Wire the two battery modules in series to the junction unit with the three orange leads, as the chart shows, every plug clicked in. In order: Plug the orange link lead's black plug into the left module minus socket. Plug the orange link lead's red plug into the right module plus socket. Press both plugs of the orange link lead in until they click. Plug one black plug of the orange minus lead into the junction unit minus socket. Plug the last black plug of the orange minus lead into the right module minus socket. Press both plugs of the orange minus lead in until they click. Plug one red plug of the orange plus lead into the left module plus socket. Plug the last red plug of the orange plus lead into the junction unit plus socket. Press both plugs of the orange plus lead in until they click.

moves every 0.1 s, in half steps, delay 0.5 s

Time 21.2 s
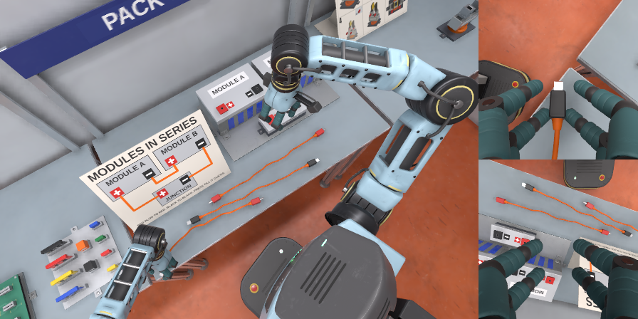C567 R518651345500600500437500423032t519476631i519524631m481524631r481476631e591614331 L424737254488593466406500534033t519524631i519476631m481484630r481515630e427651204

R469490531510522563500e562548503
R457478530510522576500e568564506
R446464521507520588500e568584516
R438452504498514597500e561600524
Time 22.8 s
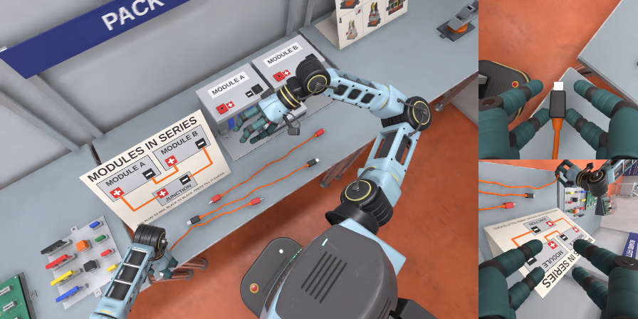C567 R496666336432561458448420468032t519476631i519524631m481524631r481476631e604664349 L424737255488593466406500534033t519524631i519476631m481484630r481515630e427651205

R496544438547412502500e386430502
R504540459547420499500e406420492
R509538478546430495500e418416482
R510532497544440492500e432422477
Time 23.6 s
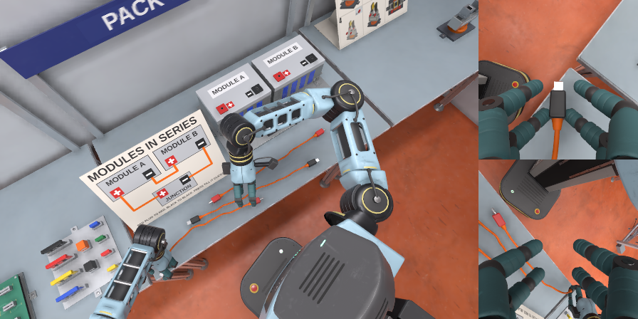C567 R496690302510588454505453412032t519476631i519524631m481524631r481476631e561659359 L424737254488593466406500534033t519524631i519476631m481484630r481515630e427651204

R506504508512490496500
R504500505
hold
hold
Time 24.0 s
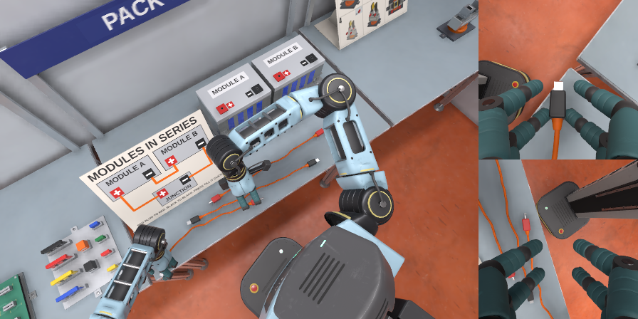C567 R498695304525595481531473409032t519476631i519524631m481524631r481476631e551645354 L424737254488593466406500534033t519524631i519476631m481484630r481515630e427651205

hold
hold
hold
hold
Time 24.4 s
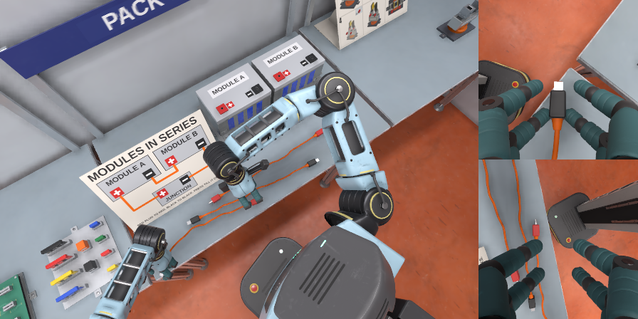C567 R499696306529595490537479409032t519476631i519524631m481524631r481476631e548641352 L424737254488593466406500534033t519524631i519476631m481484630r481515630e427651205

R503500500
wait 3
R509516498508498491500
R513534500517496482500
R508558501527492472500
R497576502533490465500
R489594506537488459500
R487606510538486458500
R498608514535486463500
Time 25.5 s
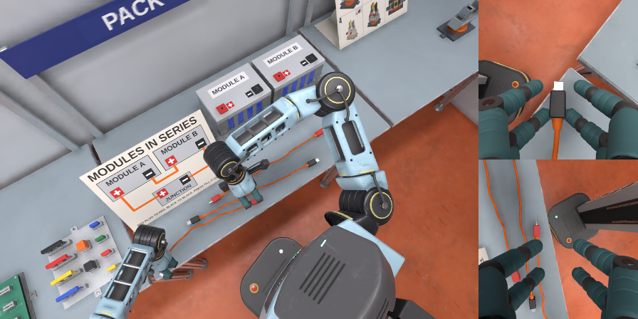C567 R499697307530595491537480409032t519476631i519524631m481524631r481476631e548641351 L424737254488593466406500534033t519524631i519476631m481484630r481515630e427651204

R508604514528486471500
R513586510521488479500
R511564504515492486500
R506536501510496493500
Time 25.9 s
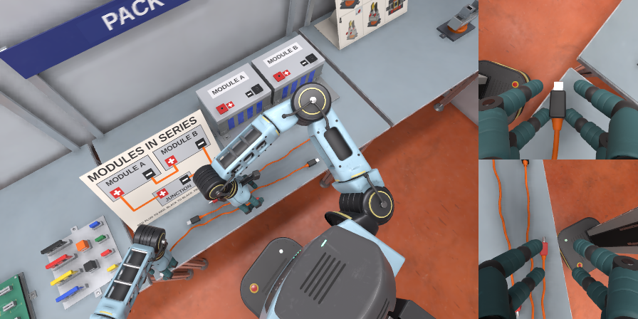C567 R499710308549586510539489408032t519476631i519524631m481524631r481476631e533644345 L424737254488593466406500534033t519524631i519476631m481484630r481515630e427651205

R502516499504498499500
hold
R503500500
hold
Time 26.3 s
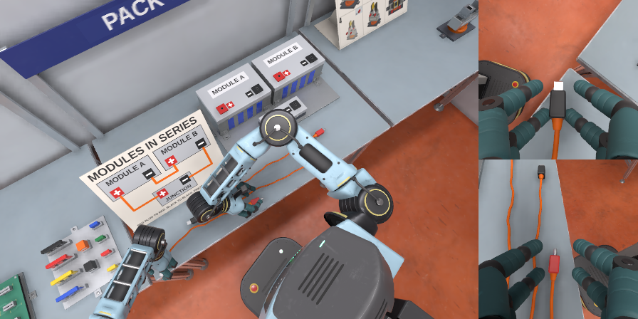C567 R499728311565570530544498410032t519476631i519524631m481524631r481476631e518654336 L424737254488593466406500534033t519524631i519476631m481484630r481515630e427651204

hold
hold
R507518502
R509536506
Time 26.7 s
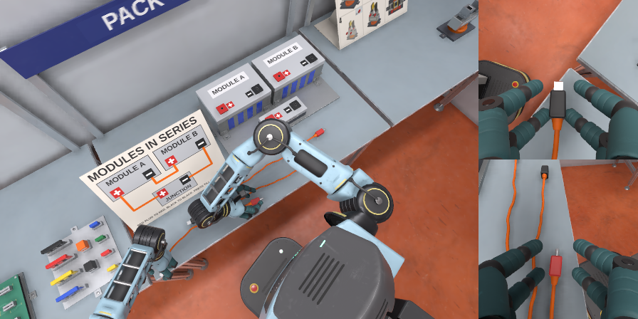C567 R500733311566567534546500411032t519476631i519524631m481524631r481476631e515657333 L424737254488593466406500534033t519524631i519476631m481484630r481515630e427651204

R512550506
R510552507
R508544504
R504532502
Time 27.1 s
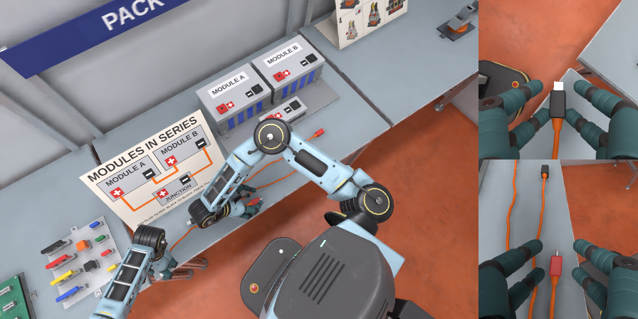C567 R500733311566567534546500411032t519476631i519524631m481524631r481476631e515657334 L424737254488593466406500534033t519524631i519476631m481484630r481515630e427651204

R503518500
R502508499498498501500
hold
hold
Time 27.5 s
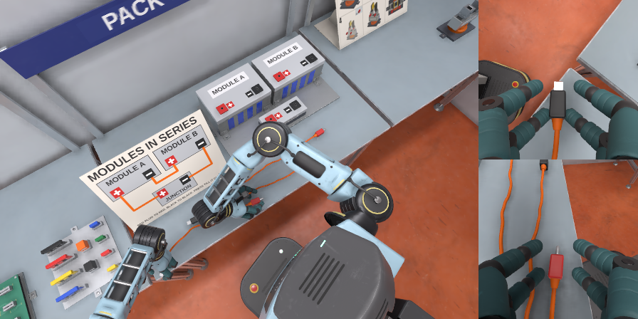C567 R501741312566567534546500411032t519476631i519524631m481524631r481476631e515662333 L424737254488593466406500534033t519524631i519476631m481484630r481515630e427651204

R503498500
Rm500493500r500507500
Rm500482496r500518496
Rm500480493r500520493
